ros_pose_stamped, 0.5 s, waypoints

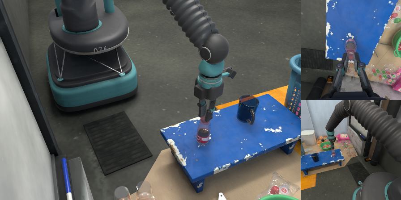R 717 267 258, 1 0 -100, 96 30 1, 14. Camera 1245 -101 836, -73 25 -63, 35 93 -3
pose: {position: {x: 0.7165, y: 0.2668, z: 0.2584}, orientation: {x: 0.594, y: 0.805, z: 0.004, w: 0.002}}
gripper: {position: 0.0144}

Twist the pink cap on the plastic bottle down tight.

pose: {position: {x: 0.7095, y: 0.2643, z: 0.2255}, orientation: {x: 0.700, y: 0.714, z: -0.010, w: -0.004}}
gripper: {position: 0.0135}
